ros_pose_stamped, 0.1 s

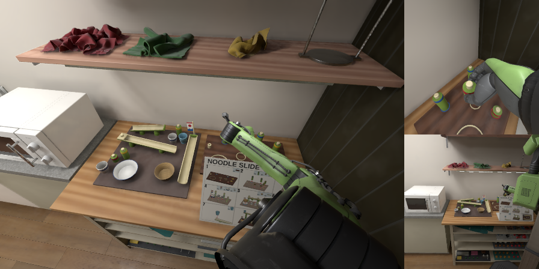R 449 -574 202, 50 -26 -82, -46 -89 0, 28, tips 16 25 124, 24 68 125, 6 68 125, -11 43 56. Base. Head -40 45. Camera 112 -53 794, 54 -45 -70, -64 -77 0
pose: {position: {x: 0.4487, y: -0.5736, z: 0.2024}, orientation: {x: 0.928, y: -0.226, z: 0.288, w: 0.069}}
gripper: {position: 0.0282}
thumb: {thumb_x: 0.0159, thumb_y: 0.0246, thumb_z: 0.1240}
index: {index_x: 0.0243, index_y: 0.0678, index_z: 0.1253}
middle: {middle_x: 0.0064, middle_y: 0.0679, middle_z: 0.1250}
ring: {ring_x: -0.0107, ring_y: 0.0427, ring_z: 0.0556}
base: {forward: 0.0000, left: 0.0000, turn_left: 0.000}
head: {pan: -0.696, tilt: 0.782}

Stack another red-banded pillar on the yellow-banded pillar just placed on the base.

pose: {position: {x: 0.4305, y: -0.6103, z: 0.1999}, orientation: {x: 0.906, y: -0.301, z: 0.281, w: 0.097}}
gripper: {position: 0.0136}
thumb: {thumb_x: 0.0180, thumb_y: 0.0445, thumb_z: 0.1182}
index: {index_x: 0.0226, index_y: 0.0578, index_z: 0.1229}
middle: {middle_x: 0.0061, middle_y: 0.0585, middle_z: 0.1218}
ring: {ring_x: -0.0103, ring_y: 0.0423, ring_z: 0.0558}
